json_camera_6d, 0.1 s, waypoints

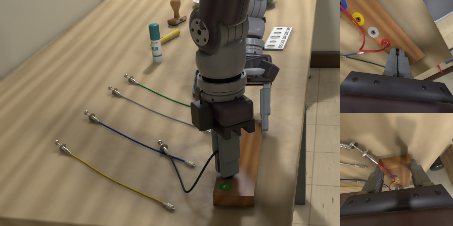R 136 20 994, -2 99 -11, 98 -1 -22, 60. L 88 80 844, 10 89 44, 39 38 -84, 6. Camera 489, -10 -89 -44
{"right": {"position": [0.136, 0.020, 0.994], "rotation": [0.218, 0.107, 0.970, 0.976, -0.005, -0.218], "gripper": 0.060}, "left": {"position": [0.088, 0.080, 0.844], "rotation": [0.918, -0.251, 0.307, 0.385, 0.375, -0.843], "gripper": 0.006}}

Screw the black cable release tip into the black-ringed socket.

{"right": {"position": [0.136, 0.020, 0.994], "rotation": [0.214, 0.109, 0.971, 0.976, 0.004, -0.216], "gripper": 0.046}, "left": {"position": [0.088, 0.081, 0.844], "rotation": [0.995, -0.082, -0.055, -0.013, 0.445, -0.895], "gripper": 0.000}}
